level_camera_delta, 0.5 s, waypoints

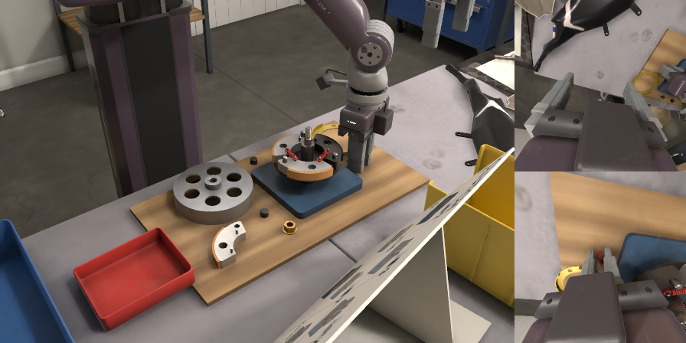R 175 576 790, 1 100 -1, -57 0 -82, 17. L 346 404 961, 1 100 0, -73 1 -68, 94. Base. Camera 596, -1 60 80, 100 2 0

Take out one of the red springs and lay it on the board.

R500478499500500500497 L501500500 B500500500
